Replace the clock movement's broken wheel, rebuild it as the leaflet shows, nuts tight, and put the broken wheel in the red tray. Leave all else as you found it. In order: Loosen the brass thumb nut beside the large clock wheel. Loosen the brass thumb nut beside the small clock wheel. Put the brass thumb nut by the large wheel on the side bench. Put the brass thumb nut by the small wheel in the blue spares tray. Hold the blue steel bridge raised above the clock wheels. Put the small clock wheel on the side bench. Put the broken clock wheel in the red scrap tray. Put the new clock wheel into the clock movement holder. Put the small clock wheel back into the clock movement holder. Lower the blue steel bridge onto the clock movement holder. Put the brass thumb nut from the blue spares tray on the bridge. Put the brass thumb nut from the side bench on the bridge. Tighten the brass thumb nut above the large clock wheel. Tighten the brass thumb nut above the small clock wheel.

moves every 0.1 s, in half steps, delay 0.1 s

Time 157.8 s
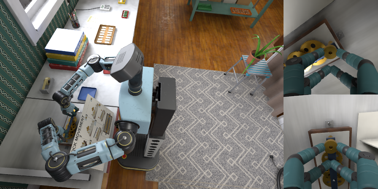C557 R392767371501600500594499465017t518484630i519517631m481505627r481495627e445697429 L386767328500600500425500434018t518516630i519482631m481494627r481505626e437681272

R502494505497642501500i500468482r500518489 L533498508500650500500e491516526
R507494505499626502500t501519492i500468483m500483490 L531498503498634499500
R509494503499604502500i499469483r500517490 L528500499498612499500t500483493i499528486r500487493
R513494498499576502500 L520500499498584499500
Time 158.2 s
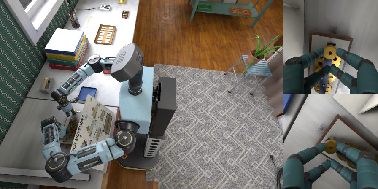C557 R389767374501600500540500408018t518483630i519518631m481505627r481495627e446698430 L390767329500600500400500508018t519517631i519482631m481494627r481505626e438680271

R517494495497552501500t501519492i499469483m500484490 L518498504500560500500
R521496495498528499500i499470484m500484491r500516490 L515498505499536502500
Ri499472485r500516491
Rt501518492i499472485m500485491 Lt498485493i500526487m500513492r500488493
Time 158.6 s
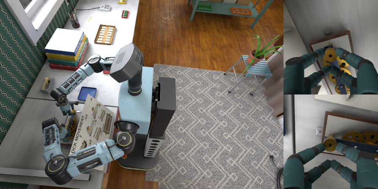C557 R388767375500600500508500400016t517483630i519516631m481505627r481495627e446698431 L391767328500600499408500539016t520515630i519483630m481494627r481505626e439681270

R526494488i499472486 L512498509i500525488m500512493
Rt502517493i499473486m500486492r500515492 Lt498485494r500488494
R526494486497492501500i499473486
Ri499472486
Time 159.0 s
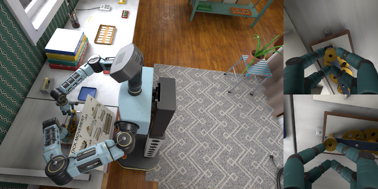C557 R387767375500600500506500400016t518484630i519516631m481505627r481495627e446698431 L391767328500600499409500540016t520516630i519483630m481494627r481505627e439681270

Ri499473486
Ri498473486
Rt500508497i499486494m500493496r500508496 Lt499492497i500513495m500506497r500494497
R528494487t499500500i500499500m500499500r500500499 Lt500499500i500501500m500501500r500500499
Rt500498500i500502500m500502500r500498500 Lt500502500i500498500m500498500r500502500
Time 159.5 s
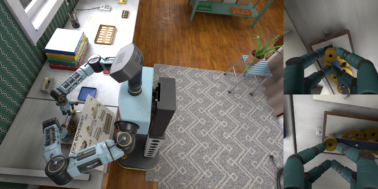C557 R388767375500600500506500400018t517483630i519517631m481506627r481494627e446698431 L391767328500600499409500541019t521517631i519482631m481494627r481506627e438681270

R526494486498490499500t501496500i500503500m500504500r500496500 L512498509t500504500i500496500m500496500r500504500
R524490485t501489500i500509500m500514502r500486502 L511494506500500500500t499510500i500490500m500486502r500513502
R523484485t501479500i500521499m500527503r500473503 L508488501t499523500i500478500m500474504r500526504
R518472485497490501500t501484501i500520499m500525503r500475503 L505474498501498498500t498517500i500484500m500475503r500525503
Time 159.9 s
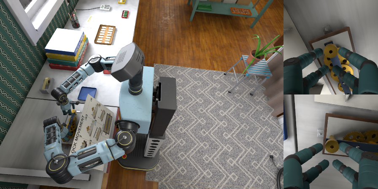C557 R389766376500600500507500400041t518471631i519528631m481519629r481481629e446698431 L392766329500600500409500541041t520529631i519471631m481481629r481519629e438680270

R517458489497490503500i500511499m500518501r500482501 L503456492503496497500m500482502r500518502
R516444497491488507500i500503500m500509501 L501436485508492495500t499501500i500498500m500490500r500510501
R516434510484484514500i500499500m500505500r500495500 L501416475517486489500
R514434526477478522500 L500402460527478484500e515486476
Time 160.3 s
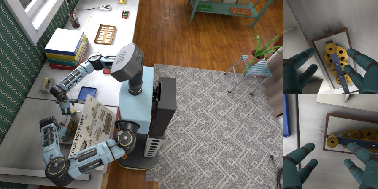C557 R388759377497600497510497401061t519462631i519539631m481536631r481464631e447695436 L391757327502600504407500537060t519538631i519462631m481463631r481536631e441678266

R512438538468472529500 L498392446539468480500e524488462
R510442548461466533500m500501500 L494388434548462479500
R511444553454462534500 L494386428554458481500
R511448557452460534500 L496392428553460483500
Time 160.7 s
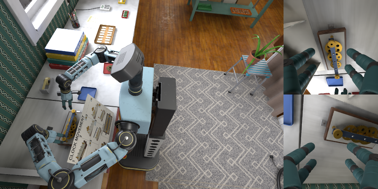C557 R388749384483595475528481406060t519462631i519538631m481538631r481462631e455695455 L388739317508595529401503517059t519538631i519462631m481462631r481537631e450675253

R510450561448460532500 L497404433550464486500
R507454562449464529500 L500422447542470490500
R504460561453468524500 L502444460532478494500
R501468551462474518500 L506466479520486497500
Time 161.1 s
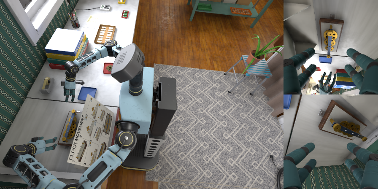C557 R389741393476581446551463422060t519462631i519538631m481538631r481462631e469697469 L386724307505584553400507498059t519538631i519462631m481462631r481537631e459676244

R501476539470482513500 L506482489
R502486524480488508500
hold
hold
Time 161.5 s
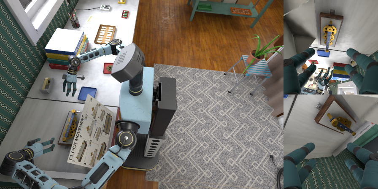C557 R389737397477571434560457433060t519462631i519538631m481538631r481462631e474699472 L386722306504582557400508495059t519538631i519462631m481462631r481537631e461677243

hold
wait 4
R504502499
hold
hold
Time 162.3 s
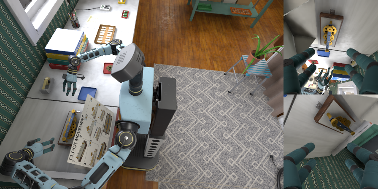C557 R389738397477571433560456433060t519462631i519538631m481538631r481462631e474699472 L386722306504582557400508495059t519538631i519462631m481462631r481537631e461677243

hold
hold
hold
hold
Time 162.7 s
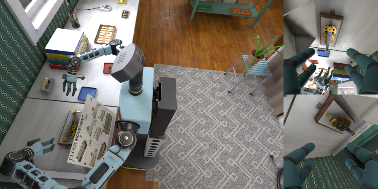C557 R389738397477571433560456433060t519462631i519538631m481538631r481462631e474699472 L386722306504582557400508495059t519538631i519462631m481462631r481537631e461677243

hold
hold
hold
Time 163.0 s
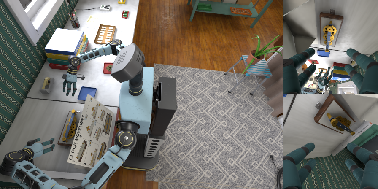C557 R389738397477571433560456433060t519462631i519538631m481538631r481462631e474699472 L386722306504582557400508495059t519538631i519462631m481462631r481537631e461677243

hold
hold
hold
hold
hold
hold
hold
hold
hold
hold
hold
hold
hold
hold
hold
hold
hold
hold
hold
hold
hold
hold
hold
hold
hold
L506500500
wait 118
done
